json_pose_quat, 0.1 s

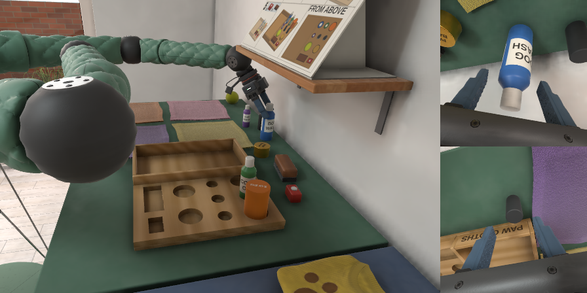R 495 -59 106, 20 -1 -98, 1 100 0, 54. L 1022 48 106, 47 -33 -82, 58 82 0, 71. Base. Camera 587 -893 460, 24 86 -44, 97 -25 4
{"right": {"position": [0.495, -0.059, 0.106], "rotation": [0.102, 0.004, 0.995, -0.003], "gripper": 0.054}, "left": {"position": [1.022, 0.048, 0.106], "rotation": [0.286, 0.288, 0.910, -0.091], "gripper": 0.071}, "base": [0.000, 0.000, 0.000]}

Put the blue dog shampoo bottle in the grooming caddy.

{"right": {"position": [0.495, -0.060, 0.106], "rotation": [0.102, 0.004, 0.995, -0.002]}, "left": {"position": [1.031, 0.041, 0.091], "rotation": [0.287, 0.288, 0.909, -0.090]}}
